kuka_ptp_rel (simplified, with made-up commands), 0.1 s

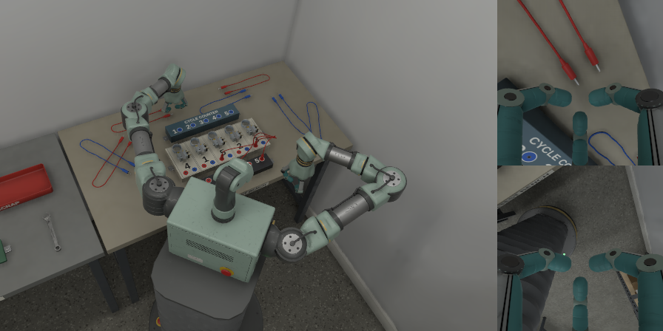R joints 110 42 -100 128 -108 101 -31, 383 -168 186, 0 0 -100, -13 -99 0, 24, tips 0 -20 132, 17 10 132, -17 10 132. L joints 83 45 -87 55 -131 95 31, 631 464 61, 13 14 -98, 66 73 19, 23, tips 0 20 132, 17 -10 132, -17 -10 132. Torso joints 380. Base. Camera -560 -156 1540, 57 11 -81, 34 -93 11

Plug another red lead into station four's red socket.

R: GRIP(23.9)
L: PTP_REL {A1 -1.00, A2 1.01, A3 0.26, A4 1.40, A5 -0.11, A6 -0.68, A7 1.29}
